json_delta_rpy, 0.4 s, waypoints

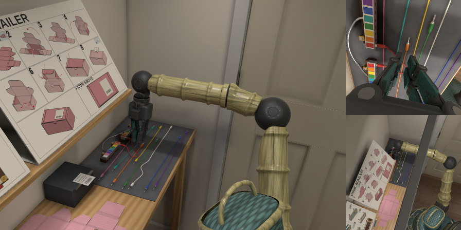R 720 -236 61, -4 12 -99, -94 -35 0, 14. Base. Camera -118 454 763, 60 -64 -48, -70 -71 6

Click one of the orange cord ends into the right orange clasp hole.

{"arm": {"position": {"x": -4.1, "y": -9.6, "z": -36.8}, "rotation": {"roll": 0.0, "pitch": 0.0, "yaw": 7.0}}}
